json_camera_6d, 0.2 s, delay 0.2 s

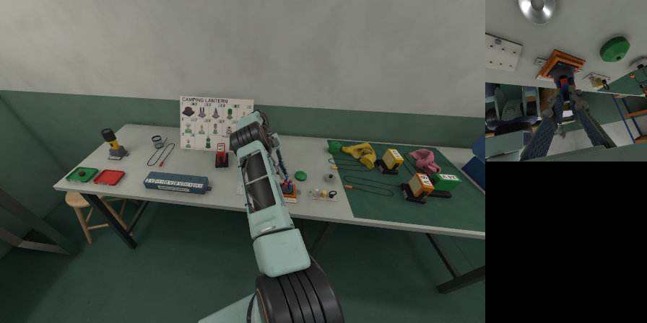R 186 57 841, 45 89 3, 79 -41 45, 13. Base. Camera 691, 0 -75 -66
{"arm": {"position": [0.186, 0.057, 0.841], "rotation": [-0.415, 0.185, 0.891, 0.789, -0.414, 0.453], "gripper": 0.013}, "base": [0.000, 0.000, 0.000]}

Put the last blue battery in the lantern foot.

{"arm": {"position": [0.185, 0.060, 0.843], "rotation": [-0.415, 0.185, 0.891, 0.789, -0.414, 0.453], "gripper": 0.000}, "base": [0.000, 0.000, 0.000]}
